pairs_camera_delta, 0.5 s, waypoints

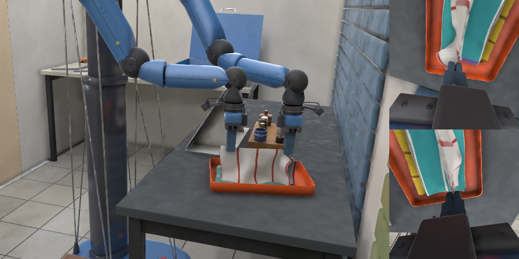R 116 58 1337, -4 96 29, -2 29 -96, 2. L 302 66 1335, -4 96 29, 3 -29 96, 2. Base. Camera 568, 4 -96 -29

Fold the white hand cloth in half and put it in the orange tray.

R: position x=+0 y=+3 z=+13 grip=-1 | L: position x=+1 y=+4 z=+13 rotation rx=+0.0 ry=+0.1 rz=+0.0 grip=-2 | base forward=+0 left=+0 turn_left=+0.0
